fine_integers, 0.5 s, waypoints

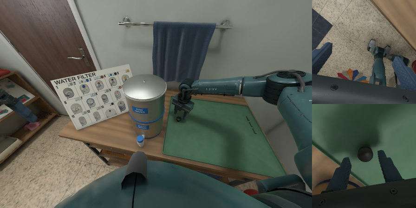R 500 -214 63, 1 0 -100, -77 -64 0, 50. L 351 398 304, 1 0 -100, 18 -98 0, 110. Base. Head -8 45. Camera 110 -11 563, 70 -10 -70, -14 -99 0
49993,-21422,6314,-28416,13377,-112,4959,35067,39830,30428,-31258,-2808,-123,11000,0,0,0,-1402,7795

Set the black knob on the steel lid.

49597,-21282,3289,-28396,13392,-183,4959,35056,39831,30416,-31257,-2810,-115,11000,2,1,1,-1389,7797
